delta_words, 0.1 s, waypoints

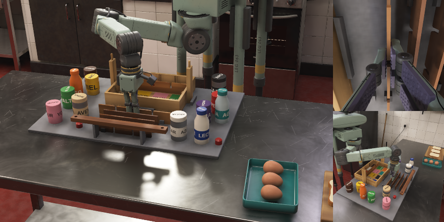R -136 815 1541, 0 100 0, -31 0 -95, 3. Base. Camera 1738, -1 47 88, 100 3 0

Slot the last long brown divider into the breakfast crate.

R right 2 up 46 away 6 tipaway 0 close 3 B500500500
